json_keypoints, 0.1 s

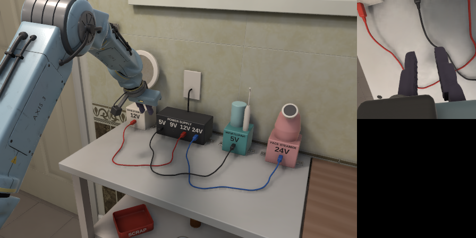R 725 135 148, 45 1 -89, 1 -100 -1, 22. Base. Camera -16 -365 522, 81 41 -42, 45 -89 2
{"arm": {"points": [670.6, 133.4, 255.1, 725.0, 155.6, 148.3, 725.4, 113.9, 148.0]}, "base": [0.0, 0.0, 0.000]}

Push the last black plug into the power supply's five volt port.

{"done": true}
